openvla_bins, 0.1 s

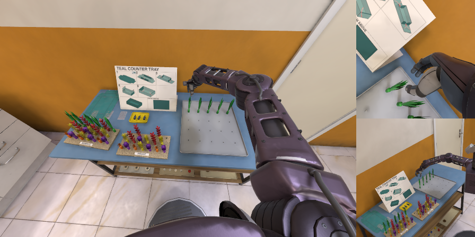R 78 -164 740, 0 64 77, -20 -75 63, 28, tips 13 19 104, 20 60 106, 5 59 105, -8 34 55, -18 33 50. Base. Head -12 50. Camera 647, 0 -64 -77

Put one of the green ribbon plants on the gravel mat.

128 128 128 128 128 128 88 128 128 128 128 128 128 128 128 128 128 128 128 128 128 128 128 128 128 128 128
